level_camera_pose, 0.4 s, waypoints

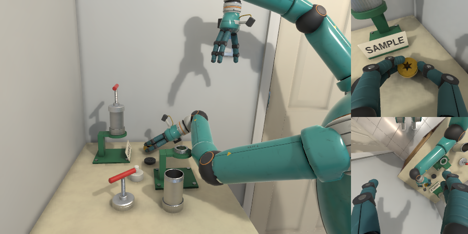R 183 9 814, 0 100 0, -63 0 -77, 126, tips 0 -75 146, 12 74 147, -12 74 147. L -93 372 865, -83 54 10, 22 15 97, 30, tips 0 24 145, 12 -17 144, -12 -30 147. Base. Camera 400, 1 27 96, 100 -4 0
R546502454500600500437500423126t500500500i500500500m500500500 L477593466417554510522515597030t500500500i500500500m500500500 B500500500

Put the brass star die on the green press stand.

R545502453500600500437500423126 L476593466417554511522515596016t500490497i500502500m500516496 B500500501
